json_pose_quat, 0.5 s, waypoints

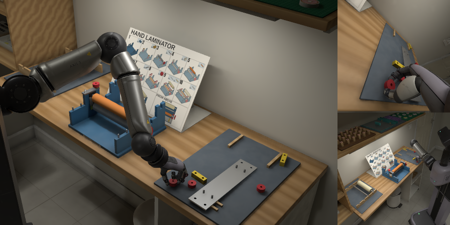R -64 -565 886, 0 0 -100, 3 -100 0, 20, tips 12 24 104, 20 56 105, 5 57 105, -8 34 49. Base. Camera -1004 -232 1779, 80 -27 -54, -30 -95 2
{"arm": {"position": [-0.064, -0.565, 0.886], "rotation": [0.001, 1.000, 0.014, -0.002], "gripper": 0.020, "thumb": [0.012, 0.024, 0.104], "index": [0.020, 0.056, 0.105], "middle": [0.005, 0.057, 0.105], "ring": [-0.008, 0.034, 0.049]}, "base": [0.000, 0.000, 0.000]}

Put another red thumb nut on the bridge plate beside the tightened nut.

{"arm": {"position": [-0.019, -0.545, 0.962], "rotation": [0.001, 0.987, 0.161, -0.004], "gripper": 0.005, "thumb": [0.014, 0.038, 0.100], "index": [0.018, 0.047, 0.103], "middle": [0.005, 0.051, 0.103], "ring": [-0.008, 0.035, 0.048]}}
